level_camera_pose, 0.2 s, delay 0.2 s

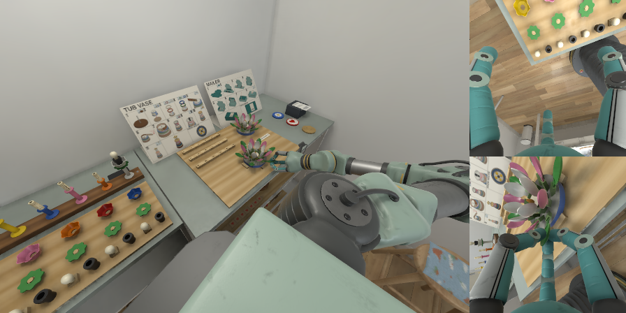R 182 533 504, -61 58 54, 36 81 -46, 3, tips 0 -11 147, 7 4 145, -8 5 145. L -622 274 -5, 0 100 0, 63 0 78, 142, tips 0 82 147, 71 -41 147, -71 -41 147. Base. Head -51 45. Camera 614, 0 70 71, 100 0 0
R546633376439558554536581454003t500500500i500500500m500500500 L344569249500600500563500578142t500500500i500500500m500500500 B500500500 E500500

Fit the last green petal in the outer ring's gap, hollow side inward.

R544635377439558554536581454000t500515492i495489495m508489493
